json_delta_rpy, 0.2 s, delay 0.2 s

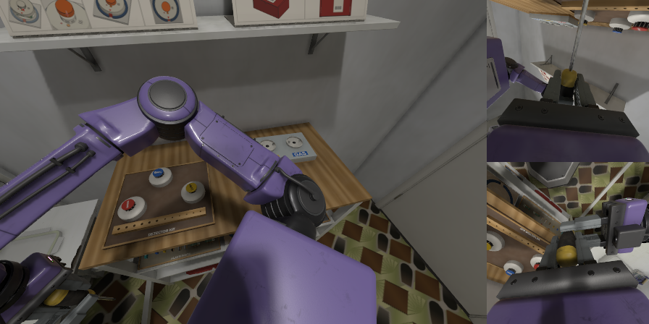R 396 80 227, 0 0 -100, -1 100 0, 30. L 396 81 193, 0 -100 -6, 100 0 -1, 28. Base. Head -62 49. Camera 86 -69 646, 30 -58 -76, -89 -46 0

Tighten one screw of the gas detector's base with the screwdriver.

{"right": {"grip": 0.22}, "left": {"grip": 0.64}}
